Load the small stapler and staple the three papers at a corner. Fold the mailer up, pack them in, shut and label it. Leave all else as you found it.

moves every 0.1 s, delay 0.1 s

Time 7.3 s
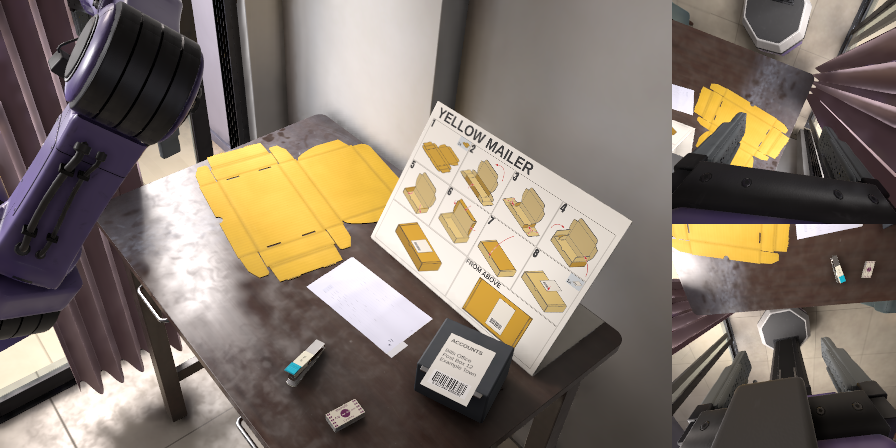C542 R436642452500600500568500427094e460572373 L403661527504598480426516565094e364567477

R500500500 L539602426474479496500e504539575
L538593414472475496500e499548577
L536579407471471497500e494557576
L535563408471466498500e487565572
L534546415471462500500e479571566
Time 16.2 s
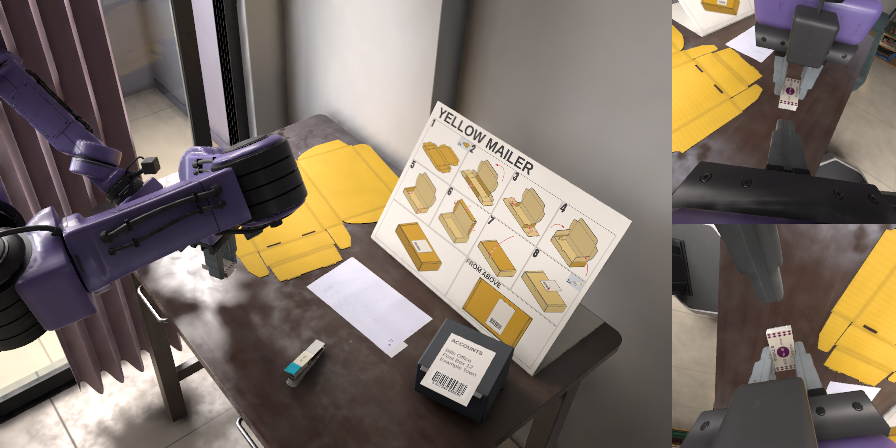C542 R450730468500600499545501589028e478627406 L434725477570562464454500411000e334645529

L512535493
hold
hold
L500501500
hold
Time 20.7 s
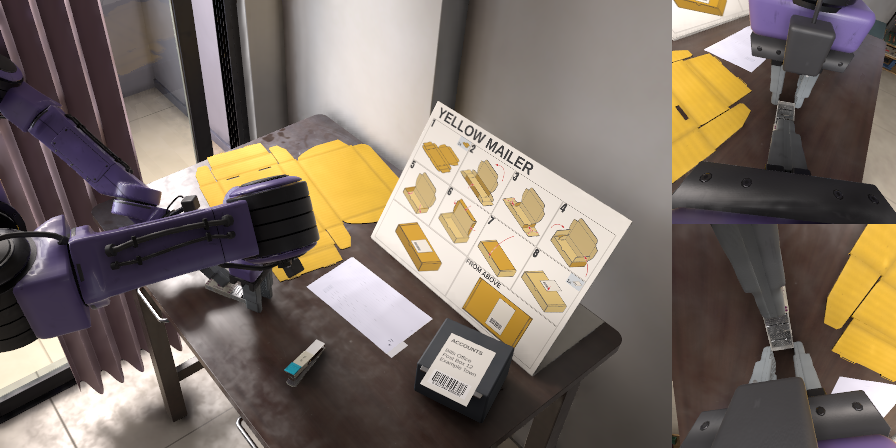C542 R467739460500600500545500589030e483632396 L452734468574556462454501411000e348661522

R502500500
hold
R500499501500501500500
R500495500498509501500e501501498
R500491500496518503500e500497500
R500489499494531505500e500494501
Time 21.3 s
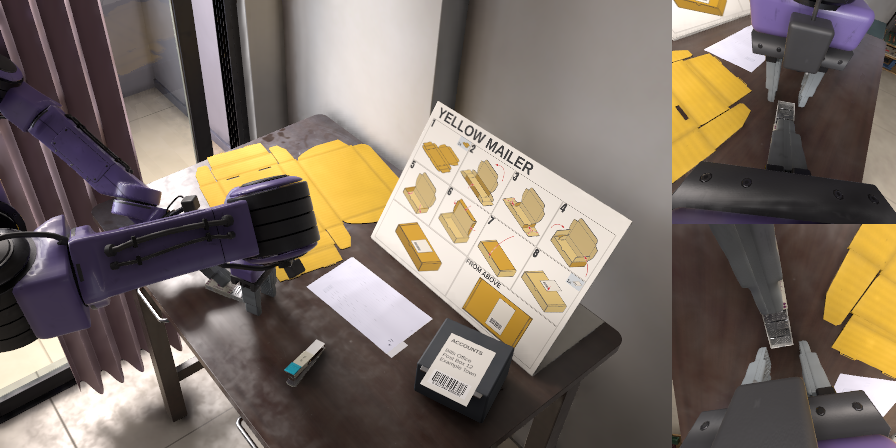C542 R467739459500600500548500588040e483632396 L452734468574556462454501411000e348661522

R499490499492539507500e498493506
R497492499490545507500e498495506
R496492499488546506500e497496508
R495492500487547505500
R494492501486546504500
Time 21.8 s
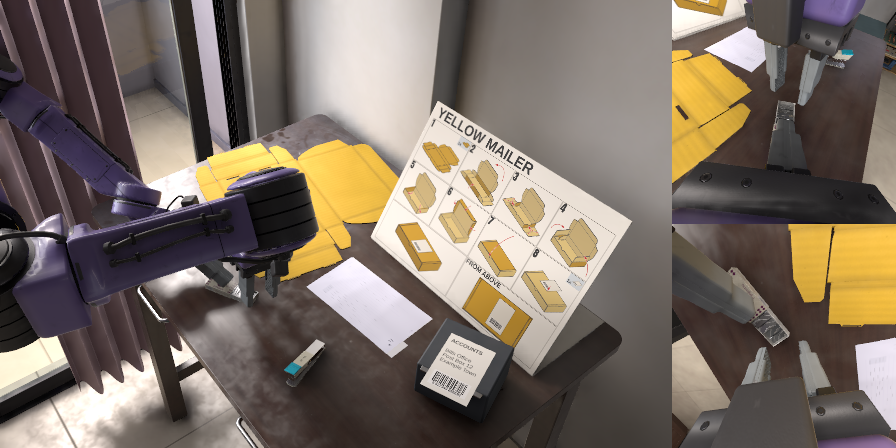C542 R466734459489599491585514550040e483630397 L452734468574556462454501411000e348661522

R492494502484546503500
R491496504483546502500e490499519
R490498505482545501500e489502520
R490500505482542500500e490505517
R493500504486530500500e492505513
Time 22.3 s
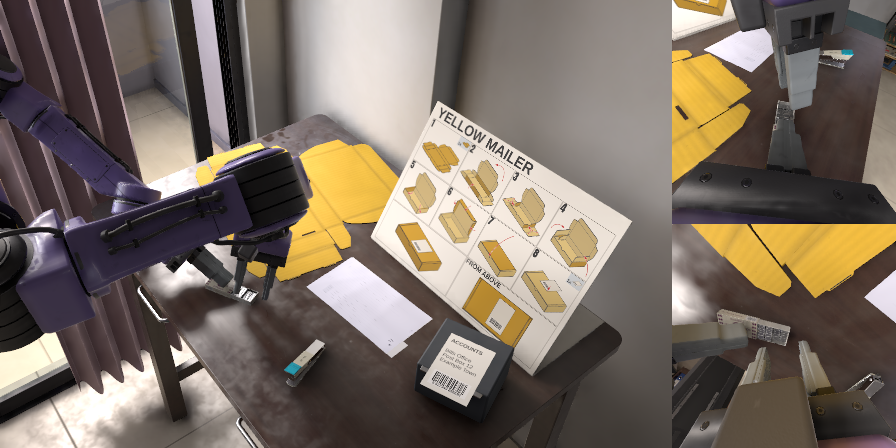C542 R463732460476595481596521482040e479628404 L452734468574556462454501411000e348661522

R496501502e495502507
hold
hold
hold
R501501501500500500500
hold
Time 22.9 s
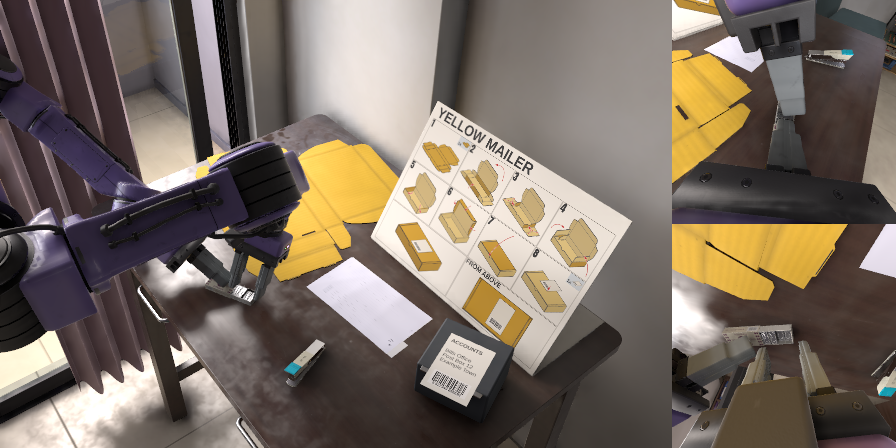C542 R461732460470593477588517455040e477629408 L452734468574556462454501411000e348661522

R503502498498500496497
R507505494495500490500
R511509492493500486500
R511513492494500488500
R508513495496500492500
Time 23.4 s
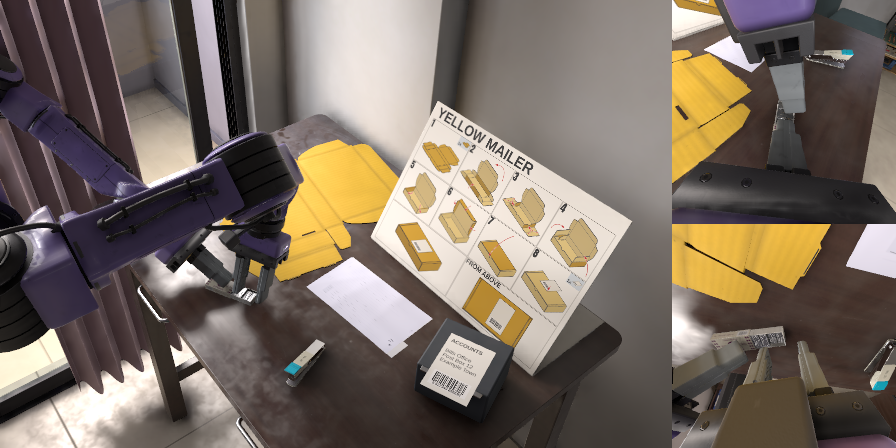C542 R463734458480594472589505455037e476627410 L452734468574556462454501411000e348661522

R502510499
R499505501
R498502502
R499499501
R500495501
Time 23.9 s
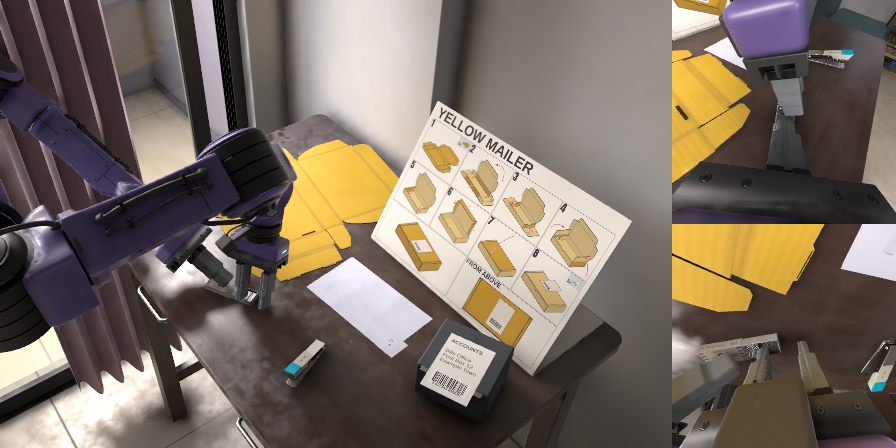C542 R464737458485594470589500454037e473628413 L452734468574556462454501411000e348661522

R499494501501500503500
R496497502504500508500
R493500502506500511500
R491503502506500513500
R493505502505500510500
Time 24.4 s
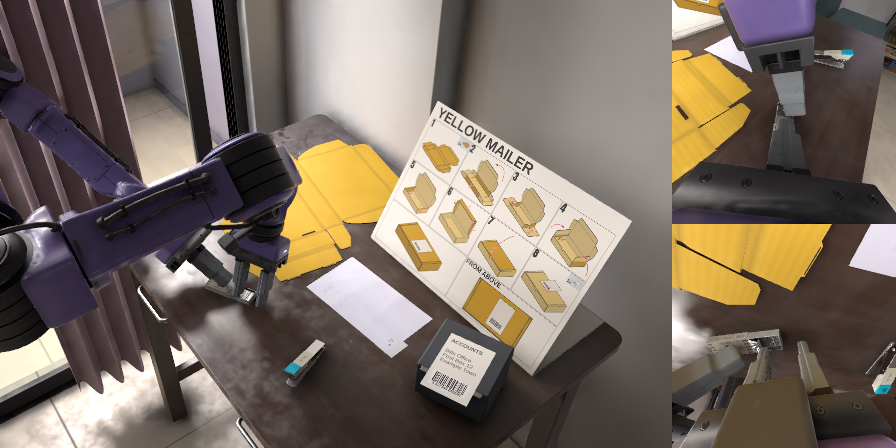C542 R462735458477594474589509455037e475628411 L452734468574556462454501411000e348661522

R496506502
R498505502
R499504501500500501500
R501502500e502506497
R503501499e502503497
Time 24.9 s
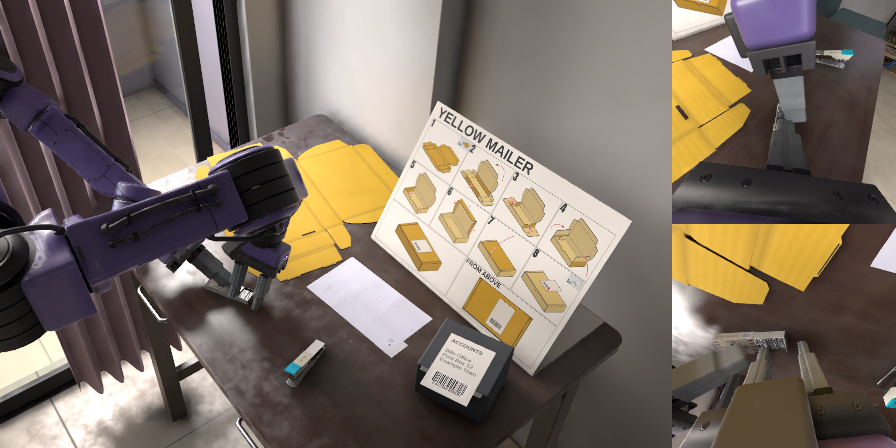C542 R460737459470593477588517455037e477631408 L452734468574556462454501411000e348661522

R504501499
R505501499
R504500499
R503498499
R499497501
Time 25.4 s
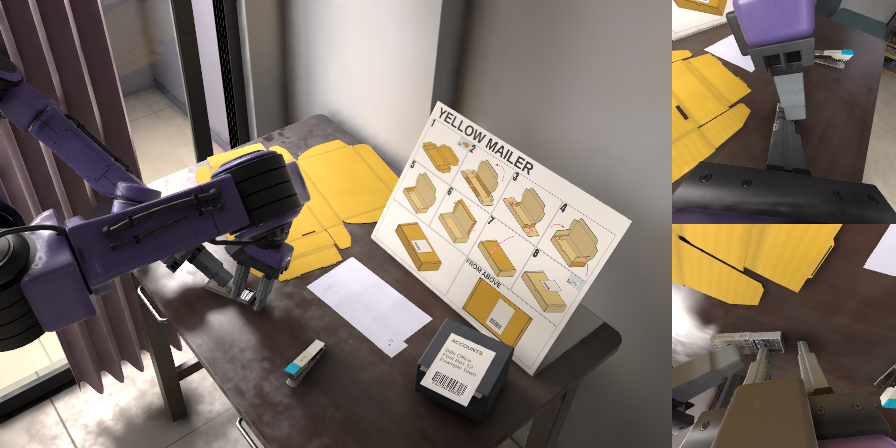C542 R462737458470593477588517455037e478631407 L452734468574556462454501411000e348660522

R495498503
R493499504
hold
R498502502
R500503501
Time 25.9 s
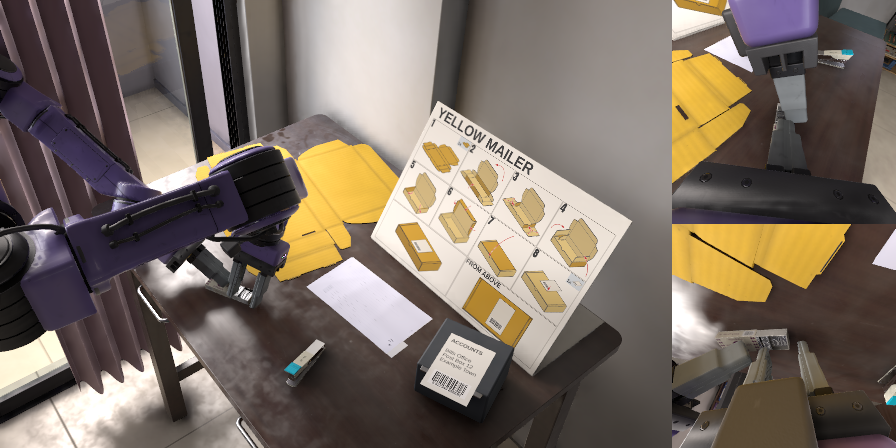C542 R460736459470593477588517455037e477631408 L452734468574556462454501411000e348660522

R501504501
hold
hold
hold
R502501499
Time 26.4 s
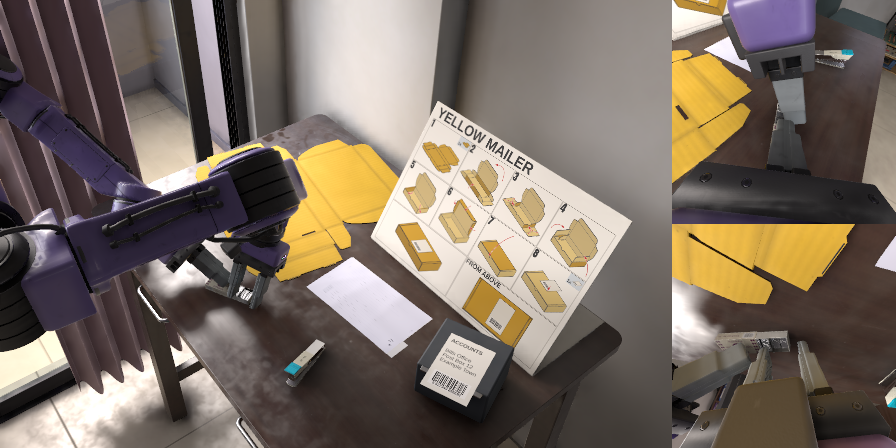C542 R460737459470593477588517455037e477631408 L452734468574556462454501411000e348660522

R506501497
R507501497
R506501498
hold
R501499500
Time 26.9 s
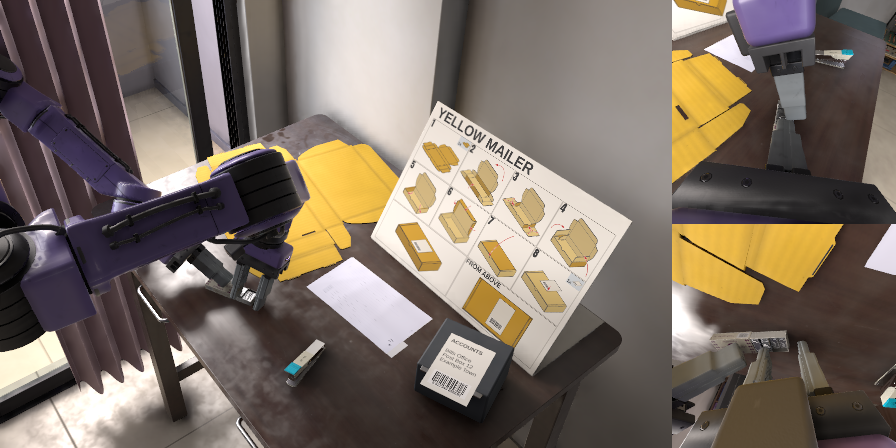C542 R461737458470593477588517455037e477631407 L452734468574556462454501411000e348660522

R500495503500500500503
R499490508
R498489510
R498492508
hold
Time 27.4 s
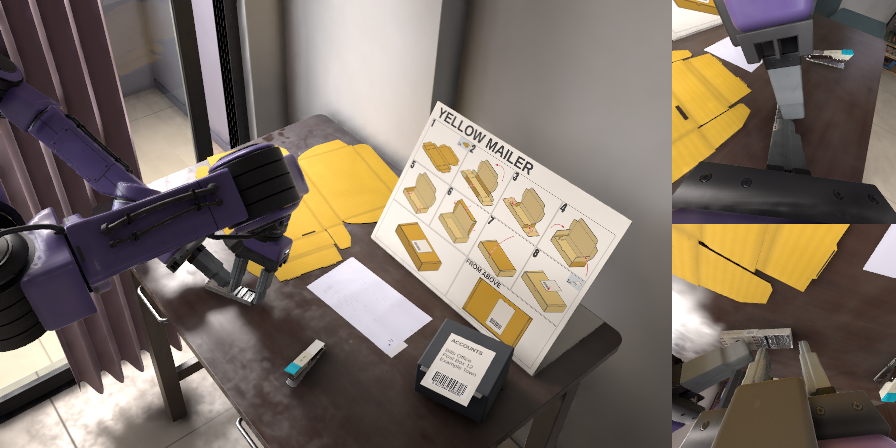C542 R461733461470593477588517455040e477629408 L452734468574556462454501411000e348660522

hold
hold
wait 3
R501501501
R502502501
hold
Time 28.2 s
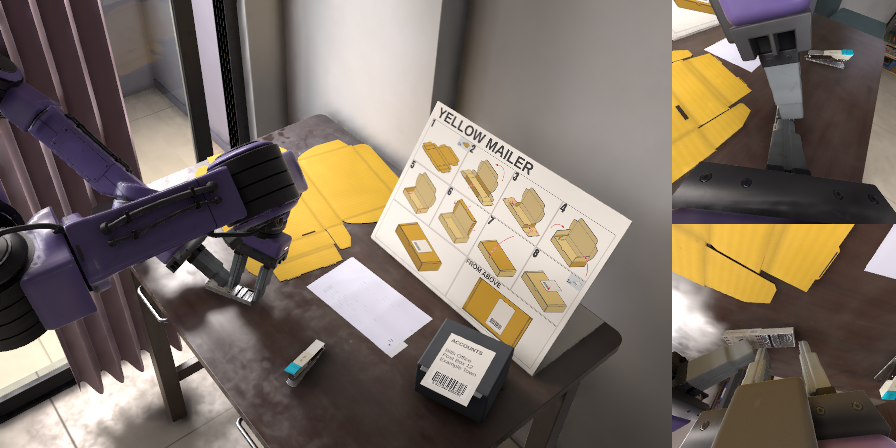C542 R461733461470593477588517455040e477629409 L452734468574556462454501411000e348660522

hold
hold
R498506497500500500496
R497510494
R497510494
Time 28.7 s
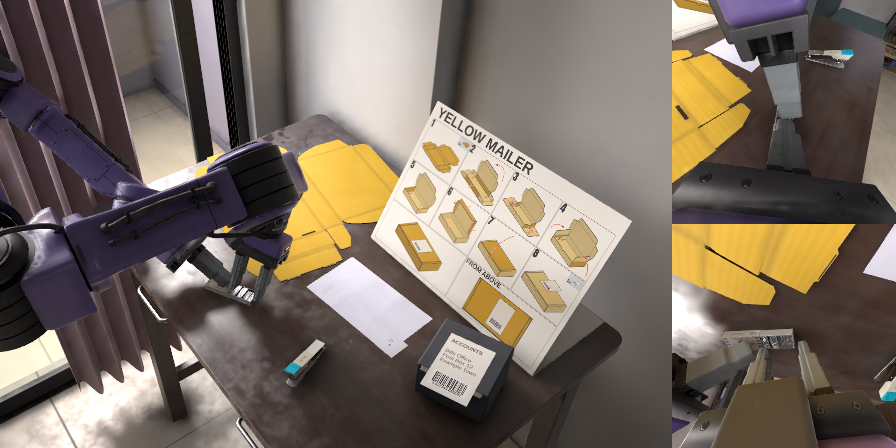C542 R460734461470593477588517455036e477630409 L452734468574556462454501411000e348660522

hold
R500504499
R500505500
hold
R501503501
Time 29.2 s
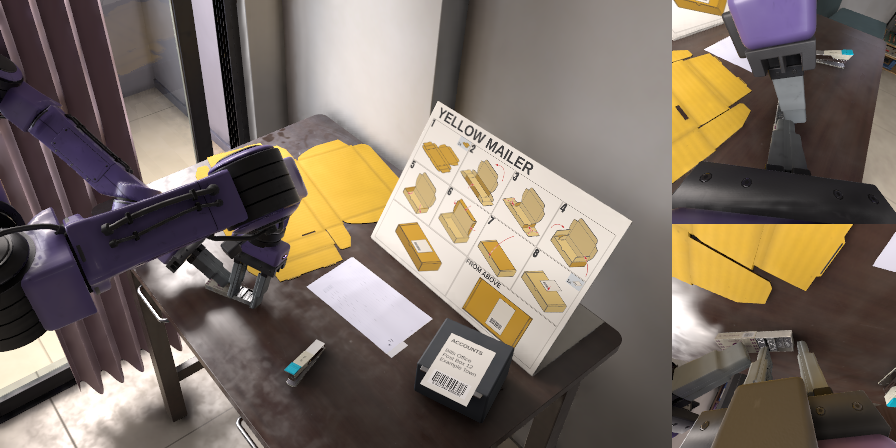C542 R460737459470593477588517455036e477631408 L452734468574556462454501411000e348660522

hold
hold
hold
R501495500e503499496
R501489501500500501480e504495494
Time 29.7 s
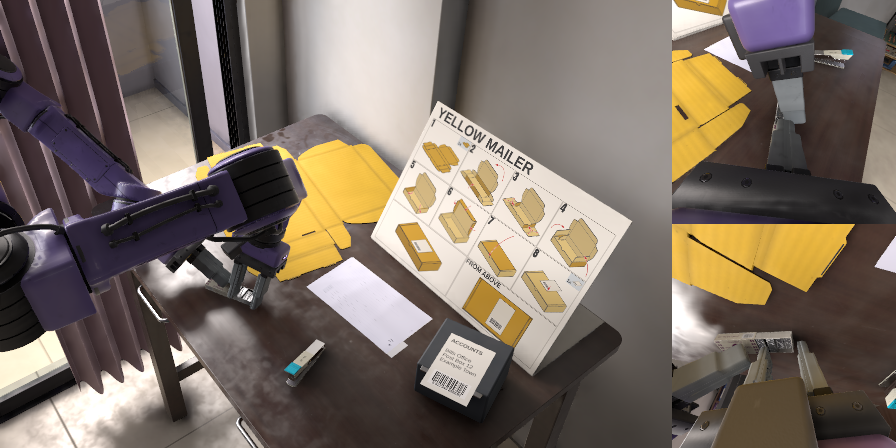C542 R460737459470593477588517455036e477631408 L452734468574556462454501411000e348661522

R498487503505501507500
R494490504510501514479
R491495505514502519500
R490499506516502521500
R489502507515502521500
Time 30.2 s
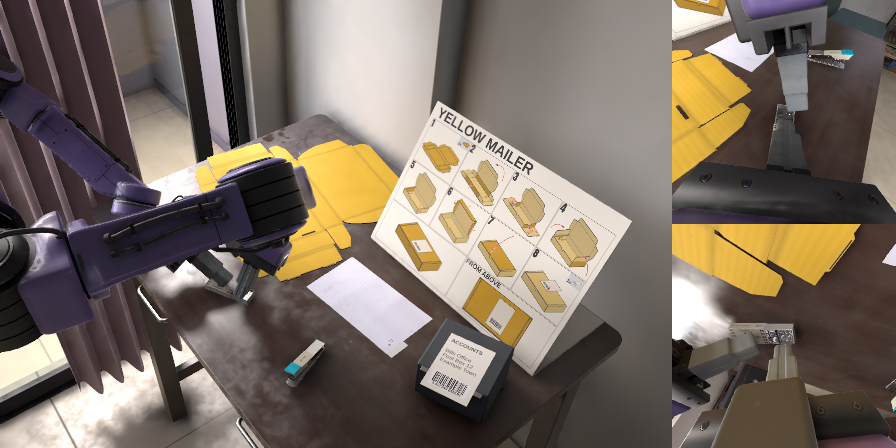C542 R458733460459590486585531457000e480632402 L452734468574556462454501411000e348661522

R490505507514502519500
R493505504509501513500
R497504502505501507500
hold
hold
